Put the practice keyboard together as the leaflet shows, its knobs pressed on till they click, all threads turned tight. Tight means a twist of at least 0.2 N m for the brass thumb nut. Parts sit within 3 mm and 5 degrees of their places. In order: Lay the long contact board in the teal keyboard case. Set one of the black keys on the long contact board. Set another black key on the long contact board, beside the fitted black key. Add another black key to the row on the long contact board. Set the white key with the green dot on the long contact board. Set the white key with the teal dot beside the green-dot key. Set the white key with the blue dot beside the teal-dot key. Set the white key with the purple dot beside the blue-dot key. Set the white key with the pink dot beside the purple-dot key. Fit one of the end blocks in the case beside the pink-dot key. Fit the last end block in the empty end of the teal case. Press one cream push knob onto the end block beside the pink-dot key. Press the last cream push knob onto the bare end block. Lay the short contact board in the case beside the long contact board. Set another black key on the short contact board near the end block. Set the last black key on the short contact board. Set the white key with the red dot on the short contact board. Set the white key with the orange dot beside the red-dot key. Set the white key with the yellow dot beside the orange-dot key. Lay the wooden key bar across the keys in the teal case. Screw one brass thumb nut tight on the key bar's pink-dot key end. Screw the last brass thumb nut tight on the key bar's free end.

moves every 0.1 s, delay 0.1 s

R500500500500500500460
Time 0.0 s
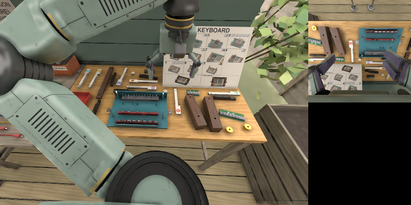C551 R513567331500600500400500504120e435535296

R504500500500498500460
R510500500500495500460
R522501499500490500460
R535503498500483500460e522495522
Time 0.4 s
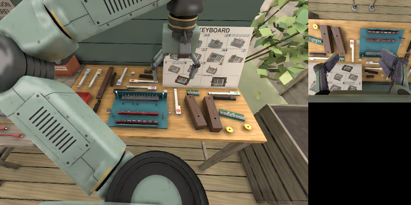C551 R516567331500600500400500499102e436534296

R548510498500477500460e531503537
R556520498500473500460e539511546
R561530497500471500460e544513546
R561537497500471499460e547518544
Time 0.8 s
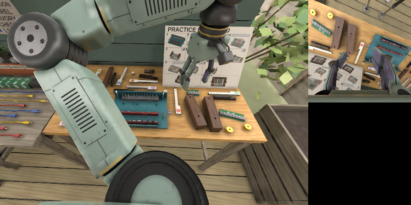C551 R537573330499600500406499465065e449533310

R562541497501471499467e550521541
R561542497501471499500e552519534
R561543497501471499500e556524531
R562543497500471499500e557521525
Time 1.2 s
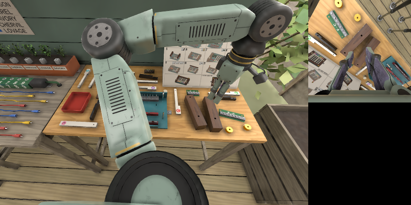C551 R563590329499600500429499429029e471541327

R558541497500472499500e553514516
R550537498501475499500
R540531498501481499500
R525520500501488499500
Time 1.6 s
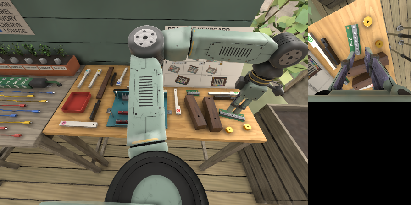C551 R586607328499600500461499408028e494547334

R513511500501493498500
hold
R501501500500500499500
hold
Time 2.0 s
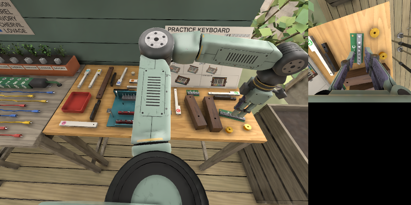C551 R591611328500600500469500405028e501548335

hold
R499503501
R499507501
R500513501500501500500
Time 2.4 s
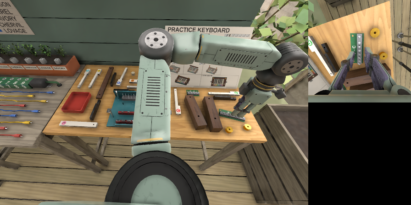C551 R591612328500600500469500405028e501549335

R501517501
R500517500
R499514500
R500510500
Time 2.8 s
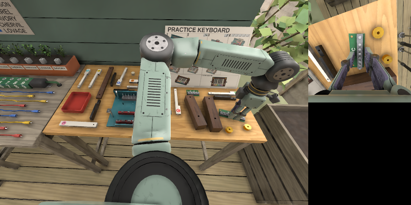C551 R591618328500600500468500405028e501552336

R500506500
R500503500
hold
hold
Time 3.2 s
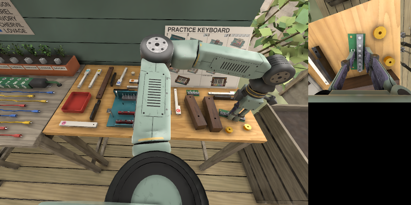C551 R591620328500600500468500405028e501553337

R500500500500500500472
hold
hold
hold
hold
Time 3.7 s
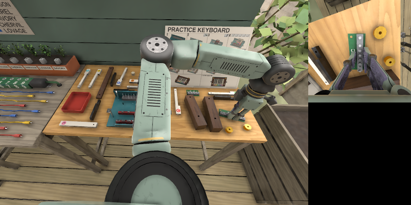C551 R591620328500600500468500405016e501553337

hold
hold
hold
hold
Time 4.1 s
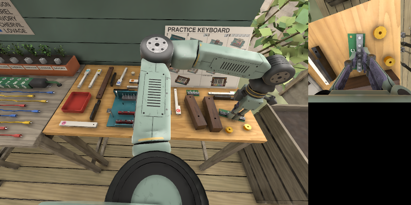C551 R591620328500600500468500405015e501553337

hold
R500492500
R499483500
R495473501
R489469501500499500500
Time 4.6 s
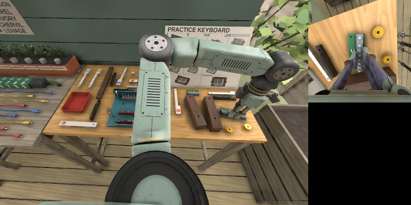C551 R590616328500600500468500405015e500552336

R473476503500498501500
R457487504500496501500
R444496506499495500500
R436499507499495500500
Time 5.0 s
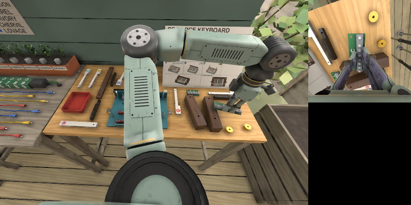C551 R577607329500600501472501404015e490546334

R432501507499495501500
R430501507500494501500
R431500507500494501500
R430500508500494501500
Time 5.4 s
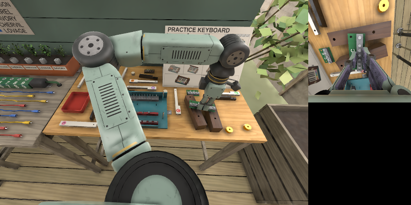C551 R549607332501600501479501402015e462547326

R432500507499494501500
R431501507499494501500
R431501508500494501500
R431502508500494500500
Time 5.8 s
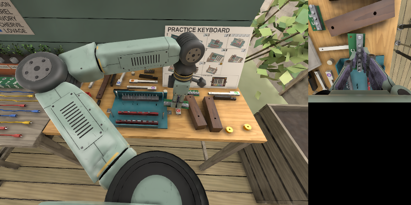C551 R520607335501600500488500401015e437551309

R435507507500495500500
R444514506500496501500
R458517504500497501500
R474515503500498501500
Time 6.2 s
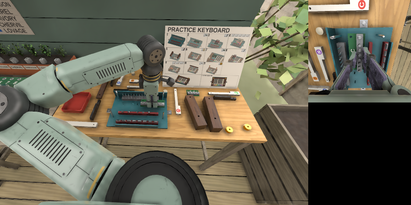C551 R495611338501600500495500400015e421558289

R488510502
R496504501
hold
hold
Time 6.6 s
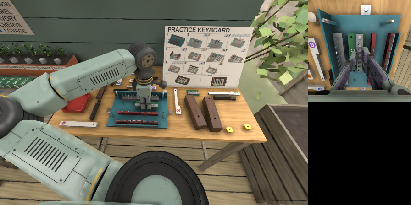C551 R490614338500600500496500400015e418561284

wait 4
R499501499
R499503499500499500500
R499504500
R500505500
R500506500
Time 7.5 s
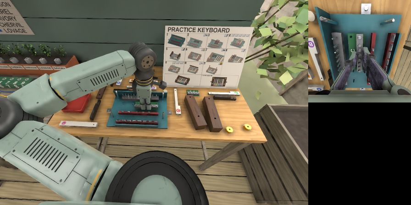C551 R490615338500600500497500400015e418562284

R500506500
R500506500
R500504500
hold
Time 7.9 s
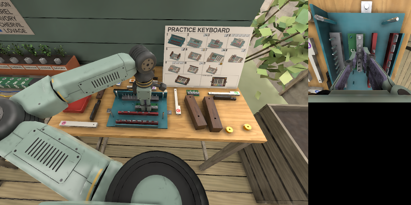C551 R490618338500600500497500400015e418563284

hold
hold
R500500500500500500510
R500500500500500500508
hold
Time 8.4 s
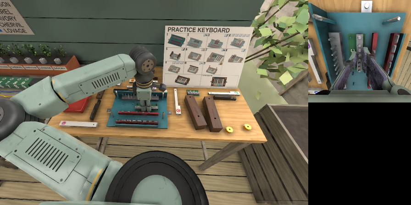C551 R490618338500600500497500400017e418563284

hold
hold
hold
R500493500
R499484501
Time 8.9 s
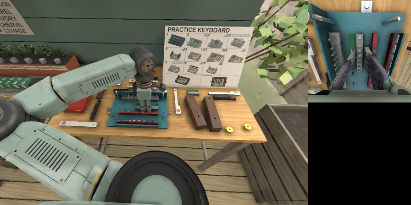C551 R490618338500600500497500400023e418563284

R494474505
R487472511
R475479522
R465491532
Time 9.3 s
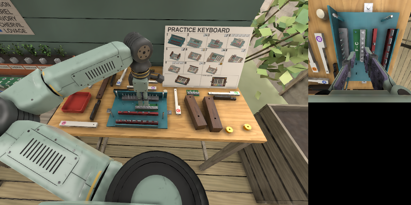C551 R486608341500600501496501400023e418559283

R456498540
R451500543
R456501540
R461501535
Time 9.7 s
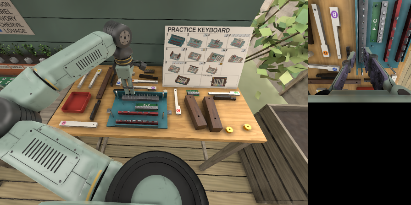C551 R468606358501600500497500400023e418561283

R474502523
R486503512
R494503505
hold
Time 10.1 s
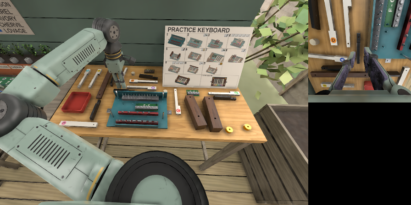C551 R458607366501600500497500400023e419562286

hold
hold
R499505502500501500500
R497512503
R497519502500501500500
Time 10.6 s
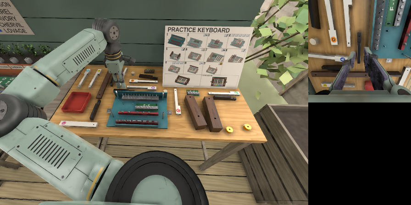C551 R458608367500600500496500400023e419562286

R498522501500501501500
R500520500
R500515500
R500510500
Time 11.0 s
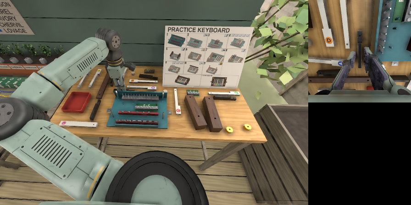C551 R457616367499600500495500400023e418566286

R499505500
R500502500
R500501500
hold
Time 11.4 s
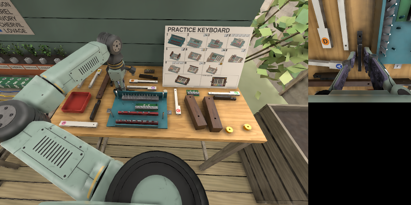C551 R457619367499600500495500400023e418568286

R500500500500500500477
hold
hold
hold
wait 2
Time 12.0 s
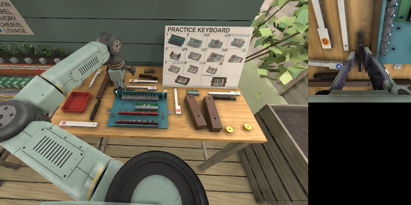C551 R457619367499600500495500400020e418568286

hold
hold
hold
hold
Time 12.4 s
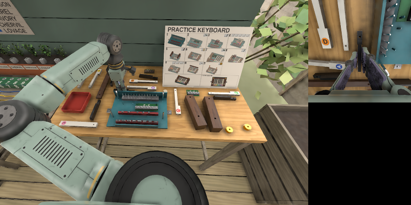C551 R457619367499600500495500400012e418568286

hold
hold
R500493500
R500484500500499500500
R502471497500495500500
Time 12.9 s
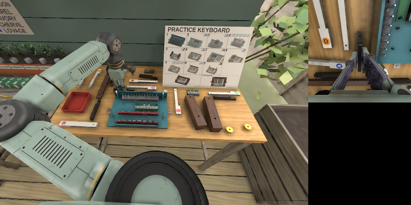C551 R457617367499600500495500400011e418567286

R506462494500489500500
R512462487500478500500e504465492
R518468481500467500500e504461486
R522481475500458500500
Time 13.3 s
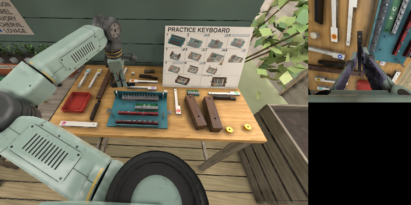C551 R460603363499600501518501402011e419558285

R524492473499453499500e500485487
R525498472499452499500e499489487
R524500472499453499500
R524500473500453499500e501487488
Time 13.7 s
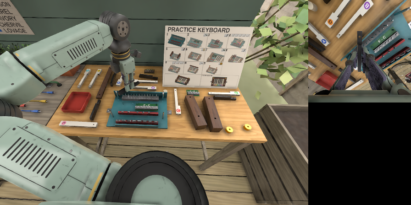C551 R470599352499600500575501434011e420548279

R523501474500455500500e498497492
R519508479500463500500e496507498
R514515484499473499500e497507499
R507516492499484499500e498505499
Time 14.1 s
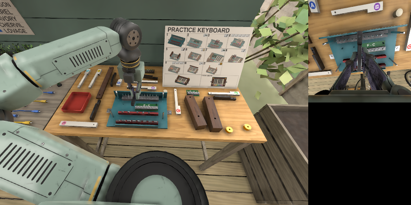C551 R479602342499600500599501486011e419546275

R503514496
R501508499500498500500
hold
hold
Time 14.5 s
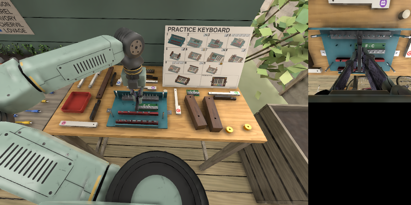C551 R481606341500600499600500497011e419547275

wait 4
R500501500
R499502500
R499503500
R499504500
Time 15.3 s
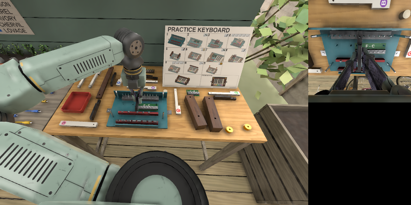C551 R480607341500600499600500496011e419547275

R500504500
R500505500
R500505500
R500505500
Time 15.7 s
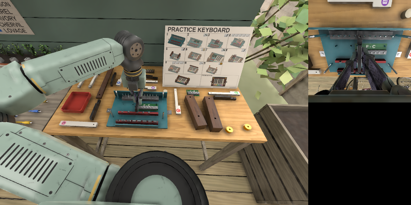C551 R480609341500600499600500496011e419548275

R500505500
R500505500
R500505500
R500505500
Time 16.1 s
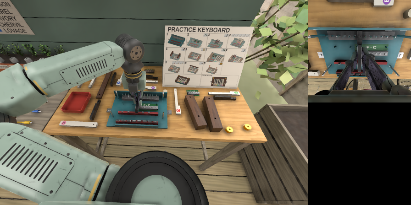C551 R480611341500600499600500496011e418549275

R500506500
R500505500
R500504500
hold
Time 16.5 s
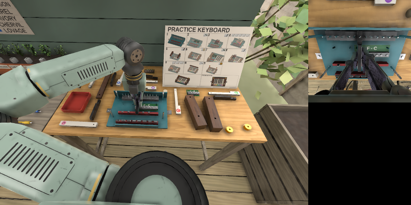C551 R480613341500600499600500496011e418550276

hold
R500500500500500500510
R500500500500500500504
hold
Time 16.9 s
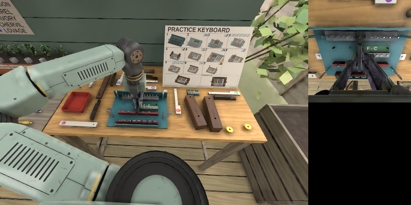C551 R480613341500600499600500496012e418550276

hold
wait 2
R500493500
R499487500500500500509
R496485500
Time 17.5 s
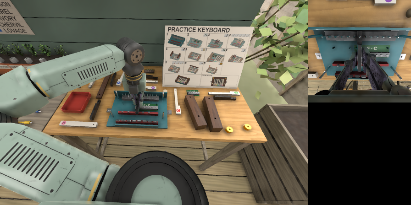C551 R480612341500600499600500496016e418550275

R491488499
R478492498
R464497497
R450500495
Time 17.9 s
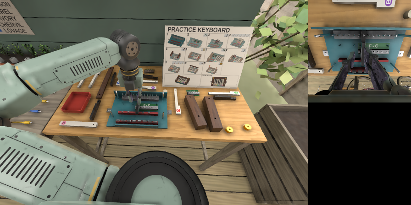C551 R476607340500600500600500496025e417548272

R440501495
R437500494
R436500494
R441500495
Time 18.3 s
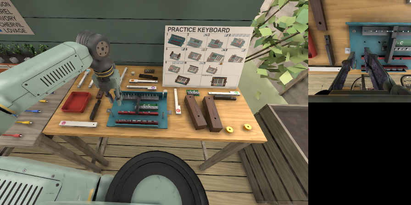C551 R452607338500600500600500496025e413553257

R447501495
R463504497501501501500
R477506498
R490505500
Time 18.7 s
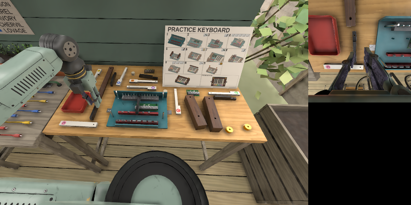C551 R431608336500600500600500496025e412556248

hold
R500500500
hold
hold
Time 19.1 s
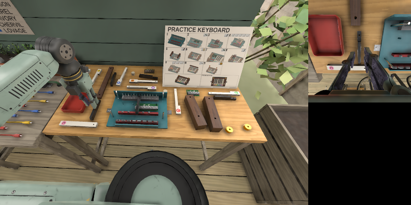C551 R428609336500600500600500496025e412557247

R500505500
R500511500
R500516500500499500500
R500518501
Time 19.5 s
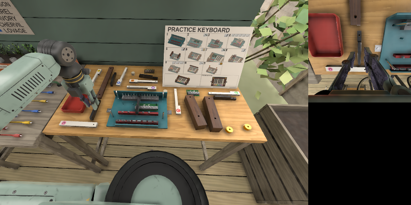C551 R428612336500600500600500496025e412558247

R500517500
R500514500
R500509500
R500505500
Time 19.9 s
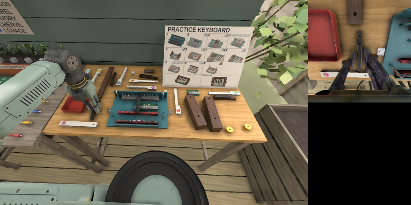C551 R428618336500600500600500496025e411561247

hold
hold
R500500500500500500475
hold
hold
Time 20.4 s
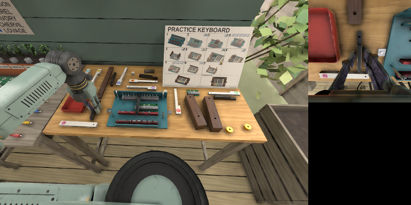C551 R428619336500600500600500496023e411562247

hold
hold
hold
hold
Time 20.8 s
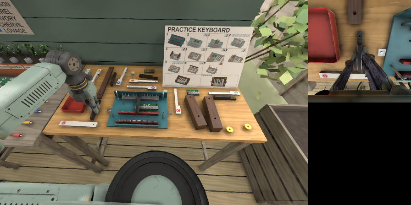C551 R428619336500600500600500497012e411562247

hold
hold
hold
R501492500
R504482500
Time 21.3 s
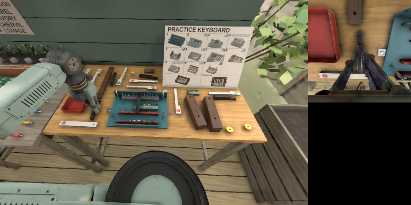C551 R428619336500600500600500496011e411562247

R516469501
R531460503
R548463504
R560472504
